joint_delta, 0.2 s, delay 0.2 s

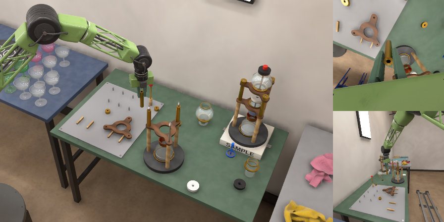R joints 1 42 84 0 53 -89, 958 -15 242, 1 0 -100, 100 -3 1, 19. Torso joints 571. Base. Camera 559 -1426 1556, 26 67 -69, 95 -32 4

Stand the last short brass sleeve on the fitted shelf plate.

R553490437499569447492 B500500500
